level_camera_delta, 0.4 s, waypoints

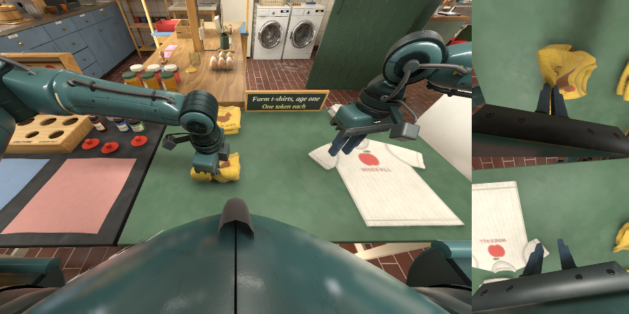R 267 296 273, -1 100 1, -98 -1 -18, 28. L -59 371 267, 2 99 13, 18 -14 97, 5. Base. Head 0 50. Camera 456, 0 77 64, 100 0 0

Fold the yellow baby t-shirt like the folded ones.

R500500500 L488527481507497500495 B500500500
